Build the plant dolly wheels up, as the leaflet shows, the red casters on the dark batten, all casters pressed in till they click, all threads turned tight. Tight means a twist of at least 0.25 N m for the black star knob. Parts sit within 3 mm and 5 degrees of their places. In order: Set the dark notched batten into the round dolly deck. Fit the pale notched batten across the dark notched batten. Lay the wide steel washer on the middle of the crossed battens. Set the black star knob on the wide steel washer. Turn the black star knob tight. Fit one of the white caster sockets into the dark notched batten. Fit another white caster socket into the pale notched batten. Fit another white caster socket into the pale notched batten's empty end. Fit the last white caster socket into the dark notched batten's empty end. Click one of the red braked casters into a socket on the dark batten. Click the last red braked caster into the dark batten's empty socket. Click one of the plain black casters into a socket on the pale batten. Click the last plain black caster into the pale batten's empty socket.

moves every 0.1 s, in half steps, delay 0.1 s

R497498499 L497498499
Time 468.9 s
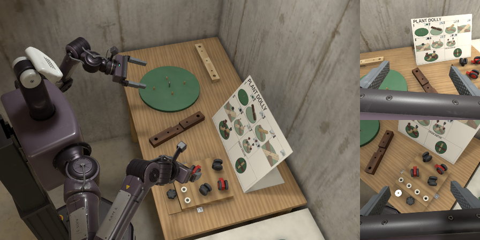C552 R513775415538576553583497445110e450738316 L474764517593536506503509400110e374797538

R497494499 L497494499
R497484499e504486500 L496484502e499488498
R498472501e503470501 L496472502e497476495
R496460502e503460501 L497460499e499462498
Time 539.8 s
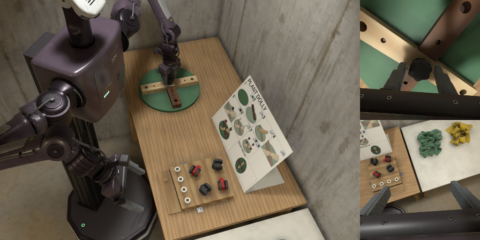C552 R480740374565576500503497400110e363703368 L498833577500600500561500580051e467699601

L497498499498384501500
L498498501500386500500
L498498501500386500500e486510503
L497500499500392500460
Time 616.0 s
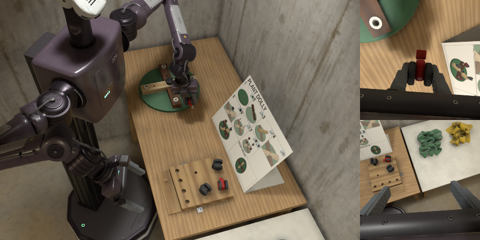C552 R480740374565576500503497400110e362703368 L522816530527596501595473486037e492714593

L456490627512474507500
L450492625513474513500
L446492625515472522500e420492515
L442492622512472525500e429492506
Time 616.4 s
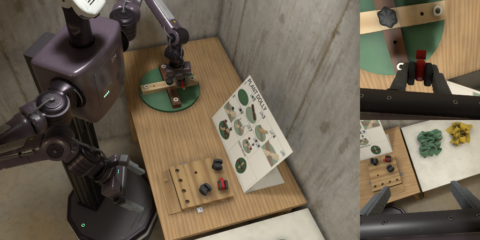C552 R480740374565576500503497400110e362703368 L512814558518597515598481503037e466711603

L441494621510474524500e432490502
L437500616508478521500e431488496
L439504606504482513500e434486497
L447516591502486508500e443486493
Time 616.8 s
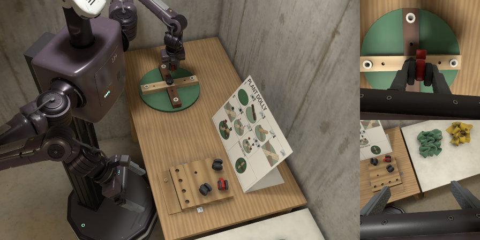C552 R480740374565576500503497400110e363703368 L500813584498597523598497520037e449709603

L458526572502488504500e466488494
L474530546e488498499
L490528525e498506501
L498518510e503504501
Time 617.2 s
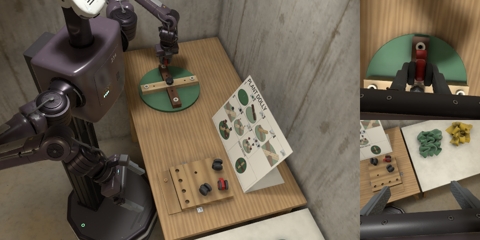C552 R480740374565576500503497400110e363703368 L492819598494597523596500527037e441707602

L498506501500500500500
hold
L497498499
hold
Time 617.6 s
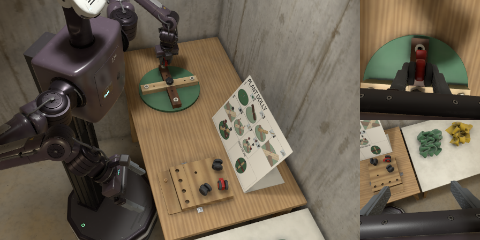C552 R480740374565576500503497400110e363703368 L492821598494597523596500527037e442707602

hold
hold
L498498496
hold
hold
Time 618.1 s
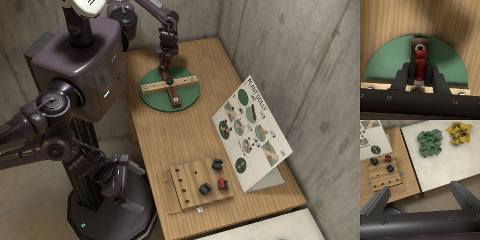C552 R480740374565576500503497400110e363703368 L492821598494597523596500527037e442707602

hold
L495504512
L490508525
L488510530
L490512529
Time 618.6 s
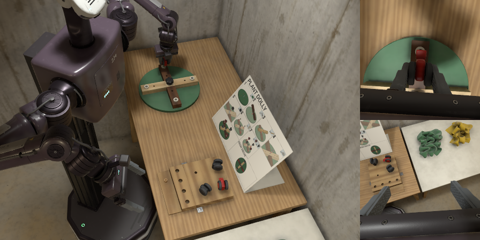C552 R480740374565576500503497400110e363703368 L491822600494597523596500527037e441707602

L494520519
L495522507
L498514501
hold
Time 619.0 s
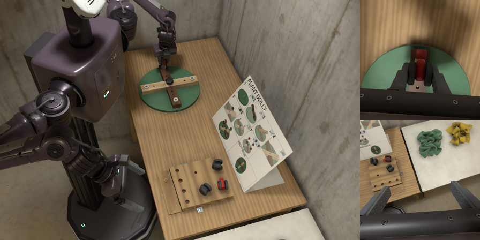C552 R480740374565576500503497400110e363703368 L490826605494597523596500527038e442707602

hold
hold
L497506499
L497514499e506512504
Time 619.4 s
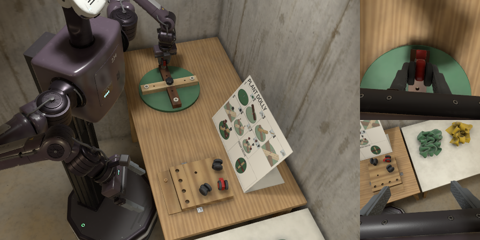C552 R480740374565576500503497400110e363703368 L490827605494597523596500527037e442707602

L500520500
L500520500
L500520500
L497520499
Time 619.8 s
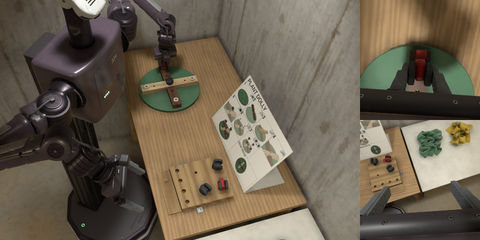C552 R480740374565576500503497400110e363704368 L490831605494597523596500527037e444709603

L498530501
L498536501
hold
hold
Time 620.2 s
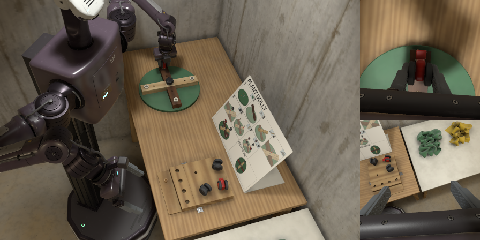C552 R479740373565576500503497400110e363703368 L490831605494597525596500527037e446709603

L498526501
L498514501
L498506501
L498498501e487502502
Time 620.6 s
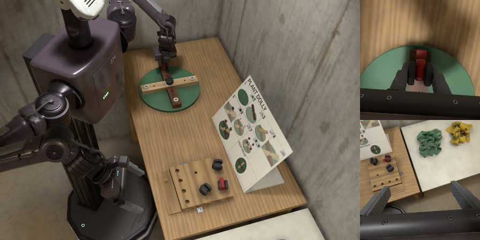C552 R480740374565576500503497400110e363704367 L490831605494597525596499527037e446709603

L498496501
hold
hold
L497498499500500500500
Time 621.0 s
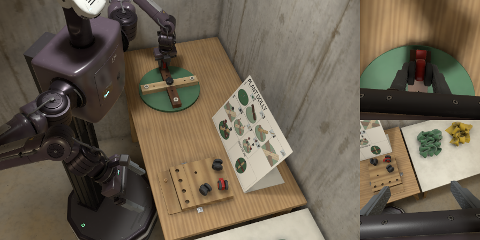C552 R480740374565576500503497400110e363703368 L490831605494597524596500527037e444709603

hold
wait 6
L497498499500500500517
hold
hold
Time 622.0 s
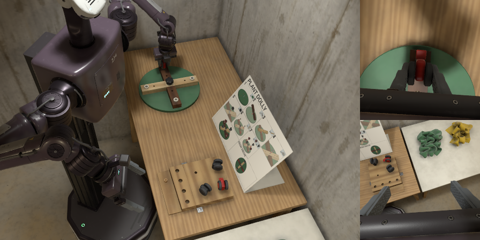C552 R480740374565576500503497400110e363703368 L490831605494597525596500527037e445709603

hold
hold
L500500500
hold
hold
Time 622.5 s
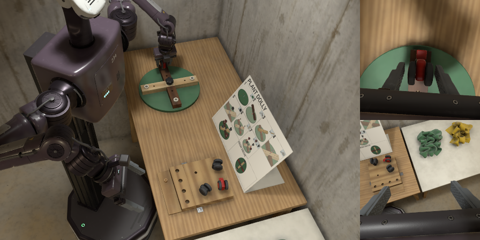C552 R480740374565576500503497400110e363703368 L490831605493597525596500527054e445709603

L497496499
L497482499497500499500
L498464501
L498450501498500501500
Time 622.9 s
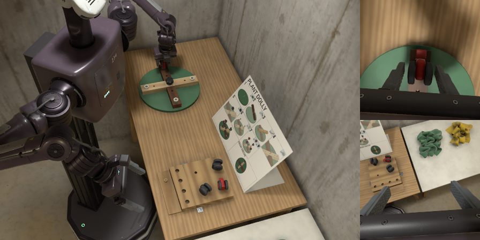C552 R480740374565576500503497400110e363703368 L490829605494597524596500527054e443709603

L499444494498504501500e471488495
L509452478496512502500
L519466457495520503500
L534478434495530503500
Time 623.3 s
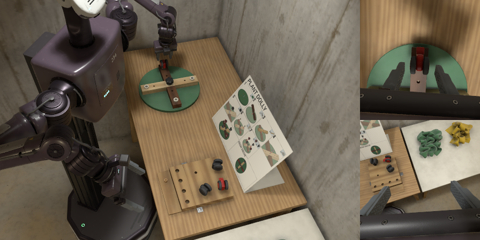C552 R480740374565576500503497400110e363703368 L491818603494597522597501523054e438705601

L547486414494542501500
L556492401492552497500e548512507
L560496392492558493500e552518506
L558498391496562487500e554514505
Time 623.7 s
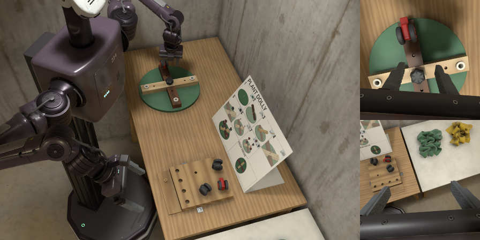C552 R480740374565576500503497400110e362703368 L501815585500598518600501492054e446706603

L556500392496562484500e555512499
L553500396498562483500
L552500398501564484503
L550500397503564487500
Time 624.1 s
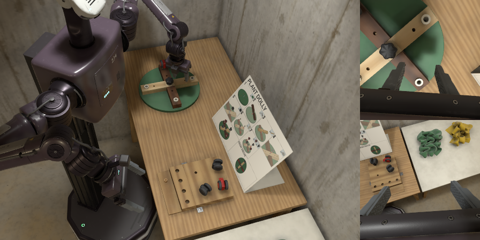C552 R480740374565576500503497400110e363703368 L514815561518598512585491448054e460709603

L547500396503564492500
L544500396504564496500
L542500396505564497500
L541498397505566497500
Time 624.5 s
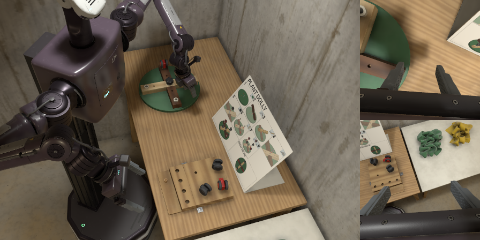C552 R480740374565576500503497400110e363703368 L524815538528596503549489413057e481713599

L538498396507566496500
L537498395507564496500e594508433
L537500395508564494503e589502427
L538500396508564494500
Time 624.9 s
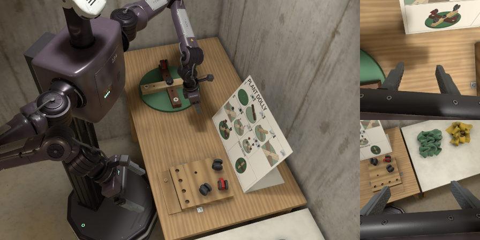C552 R480740374565576500503497400110e362703368 L533815515529596494501493400057e502716586

L534500394507564496500
L532498393506564499500
L529498392504564503500
L528500390501564506500
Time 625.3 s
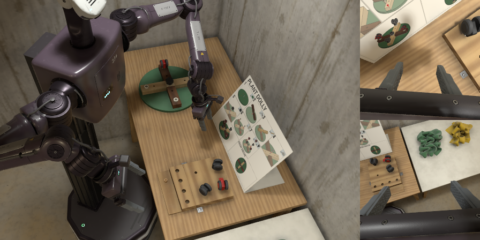C552 R480740374565576500503497400110e362703368 L541816491526596486453500412060e518716568

L525500389499564507500e541496411
L527500384496564504500e535494400
L528500381494564501500
L527502384493560499500
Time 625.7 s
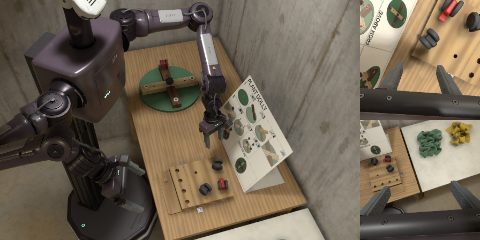C552 R480740374565576500503497400110e362703368 L548816466512596476417497444060e527716548

L525504387493552495500
L521508403493542490500
L516510420493532490500
L513514449496516496500
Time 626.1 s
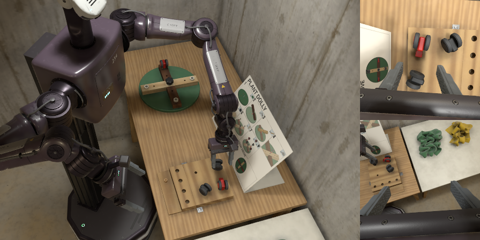C552 R480740373565576500503497400110e362703369 L553817441504595469402498482060e529718526

L509516473499504498500
L505512491499500498500
hold
hold
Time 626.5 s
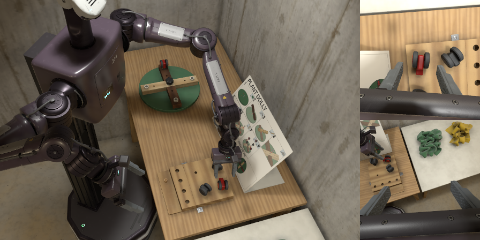C552 R480740373565576500503497400110e362703369 L556821432504594467401500489060e528720518

hold
hold
hold
hold
L498498505
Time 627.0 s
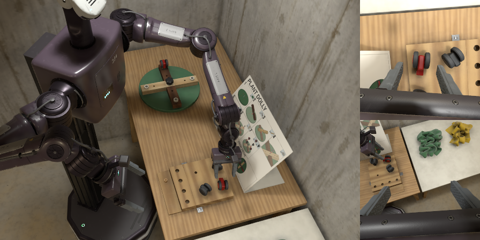C552 R480740373565576500503497400110e362703369 L556821432504594467401500489060e528720518

hold
hold
hold
hold
L497510499500500500497
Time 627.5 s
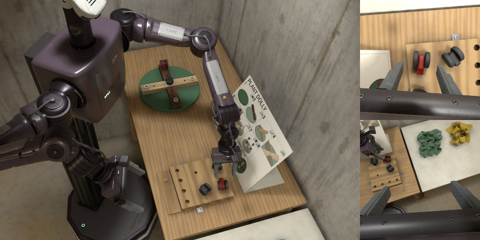C552 R480740373565576500503497400110e362703369 L556821433504594467401500489060e528720518

L497524495501500502493
L496542491503502501500
L497552490502502499490
L498548492
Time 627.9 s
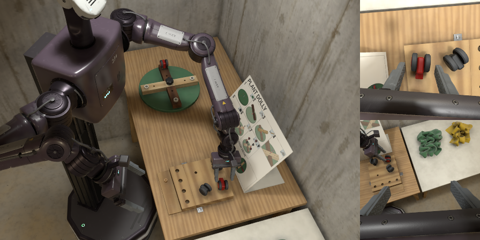C552 R480740373565576500503497400110e362703369 L555828431503595468401500490050e527723514

L498538496
L497528499
L498520501
L498510501
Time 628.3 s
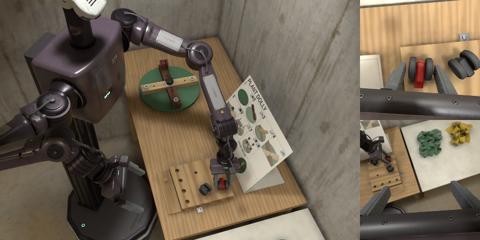C552 R480740373565576500503497400110e362703369 L555836429503595468401500490050e525729510

hold
hold
L499498503500500500460
L499498503500500500460
L499498503500500500460
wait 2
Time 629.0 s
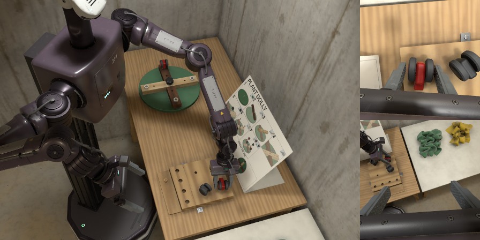C552 R480740373565576500503497400110e362703369 L555837429503595468401500490050e524730509

hold
hold
hold
L497498504500500500462
hold
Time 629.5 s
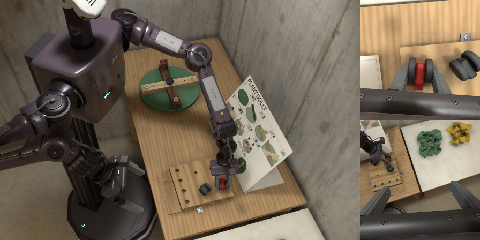C552 R480740373565576500503497400110e362703369 L555837429503595468401500490038e524730509

hold
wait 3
L499480503
L499460503
L498436505500498500500
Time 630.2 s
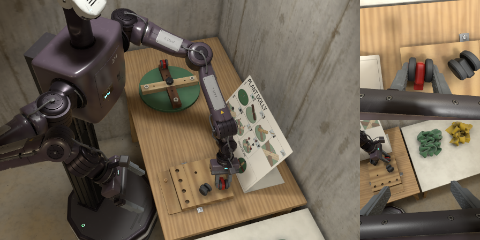C552 R480740373565576500503497400110e362703369 L555834429503595468401500490037e524729509

L494422514
L487418533500496496500
L479428557503494492500
L469448587506492486500
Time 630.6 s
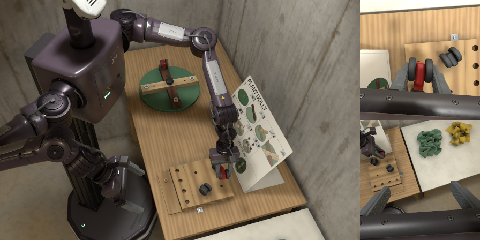C552 R480740373565576500503497400110e362703369 L554818434507595469401503487037e528720518

L461466606509490482500
L456484618511490481500e496474587
L454496623513488482500e491480576
L450504625513490487500e485484574
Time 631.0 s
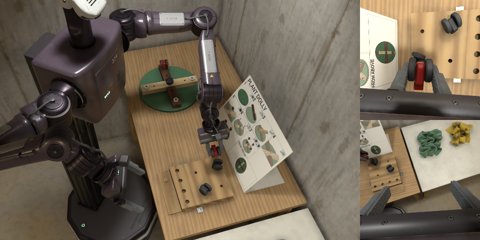C552 R480740374565576500503497400110e362703369 L546812457522595476403517480037e529712538

L450506625513492494500
L450508625509492500500
L449508626507492501500
L448506624509494500500
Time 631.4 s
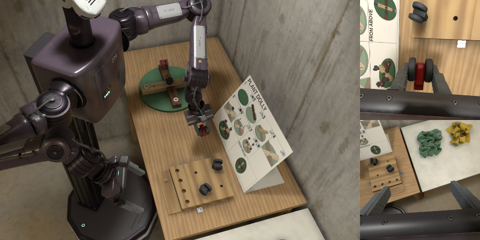C552 R480740373565576500503497400110e362702369 L535813484527595485406523475037e524710557

L449506623510494502500e431520603
L449506621504496507500e398520619
L448508620496498511500e365510625
L449506605489500514500
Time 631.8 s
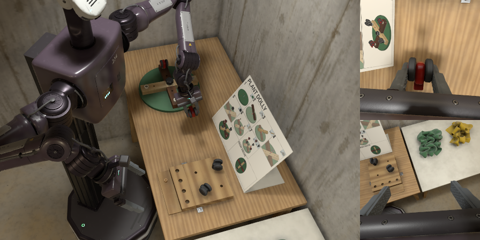C552 R480740374565576500503497400110e362704368 L524815511524596490406521473037e507713582

L452504593483502515500
L452506593479502517500e344490559
L452508602478502515500
L453510604483502511500
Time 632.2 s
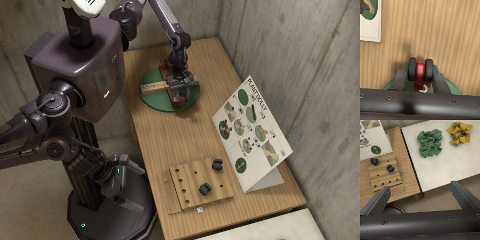C552 R480740374565576500503497400110e362703368 L513816533512596477404506473037e472713601

L459512589488500504500
L468516567495500503500
L481522538e478500500
L491520518e496506500
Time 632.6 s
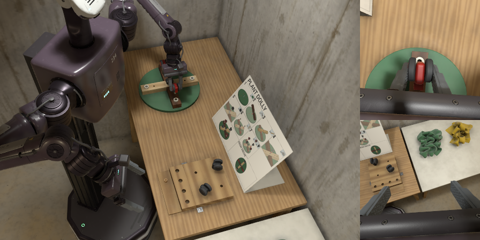C552 R480740374565576500503497400110e363703368 L505819550508595469404500473037e451707603

hold
hold
hold
hold
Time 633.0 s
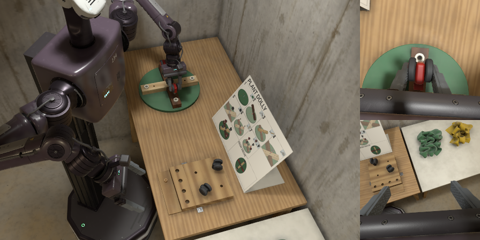C552 R480740374565576500503497400110e363703368 L505821551508595469404500473037e450708603

hold
hold
L499500498
hold
L497500499
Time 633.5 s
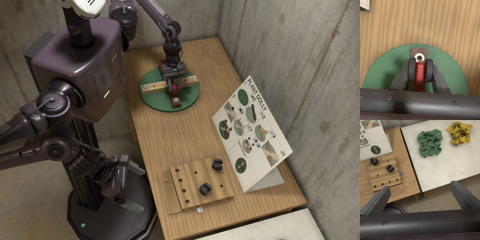C552 R480740374565576500503497400110e363703368 L505821551508595469404500473037e451708603

hold
hold
L501500488
L505504478
L508508471499500498500
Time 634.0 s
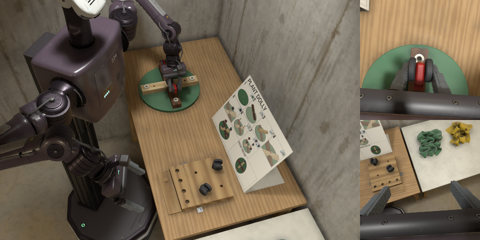C552 R480740374565576500503497400110e363703368 L505822550508595469404500473037e451708603

L509510473
L505516484
L500520496
L496514500
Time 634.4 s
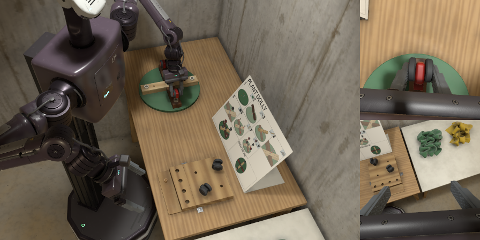C552 R480740374565576500503497400110e363703368 L507825544509595469404500473037e458710603

hold
hold
hold
L498506501e514496497
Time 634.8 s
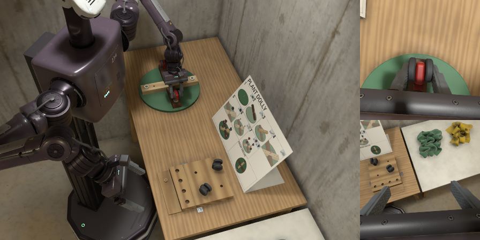C552 R480740374565576500503497400110e362703368 L507827544509595469404500473037e460710603

L500516500e528494497
L498520501e531498496
L498520501e528500497
L498520501e526502494
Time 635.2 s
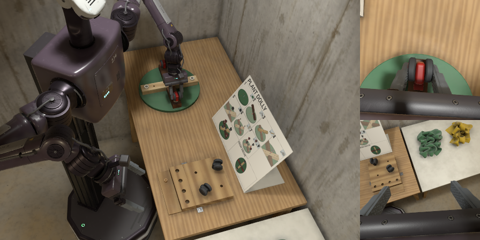C552 R480740374565576500503497400110e363703368 L507830544509595469404500473037e464709603

L498522501e529502495
L498530501e533508495
L496538502e536510491
L496540502
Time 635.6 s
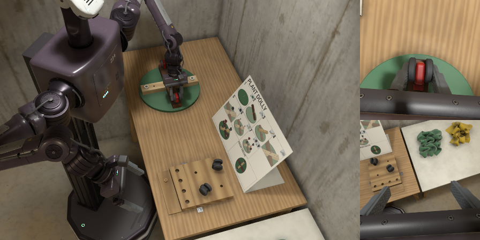C552 R479740373565576500503497400110e363703368 L507831544509595469404501473037e468709602

L496538502
L506504504500500500500
hold
hold
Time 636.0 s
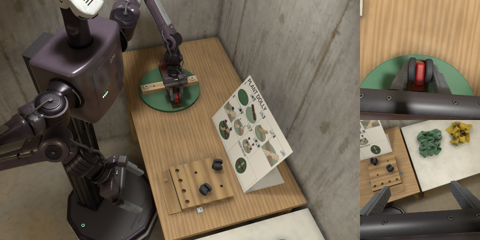C552 R479740373565576500503497400110e362703368 L507831544510594468404501473038e467708602

R498498501
hold
L503502501
L501500502
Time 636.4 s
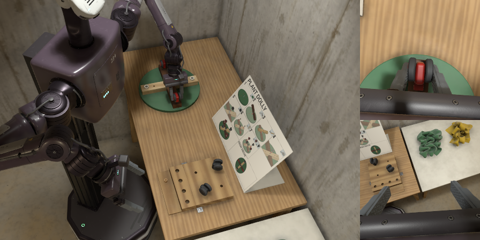C552 R480740374565576500503497400110e363703368 L508831544510594468404500472037e467708602

L501500502500500500500
hold
hold
hold
